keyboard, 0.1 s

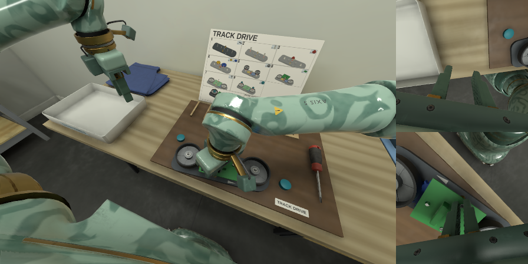R 52 365 153, 0 100 0, -81 0 -58, 8. L -218 234 333, 0 100 0, 72 0 -69, 35. Base. Camera 425, 0 78 63, 100 0 0

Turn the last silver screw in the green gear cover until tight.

R> e12 x1
